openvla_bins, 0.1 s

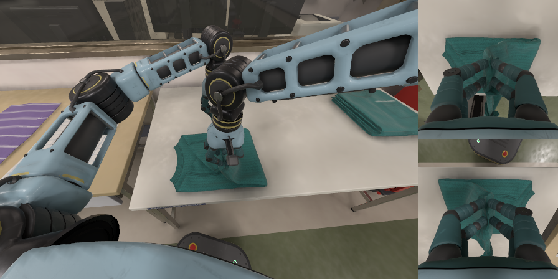R 36 51 396, 0 64 77, -100 7 -6, 0, tips 18 -10 128, 19 6 127, -19 9 128, -19 -9 128. L 18 -105 528, 0 64 77, 100 -7 5, 1, tips 19 10 128, 19 -7 127, -19 -8 128, -19 9 128. Base. Head 15 50. Camera 510, 0 -64 -77

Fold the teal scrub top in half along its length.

128 128 128 128 128 128 0 128 128 128 128 128 128 128 128 128 128 128 128 128 128 128 128 128 128 0 128 128 128 128 128 128 128 128 128 128 128 128 128 128 128 128 128
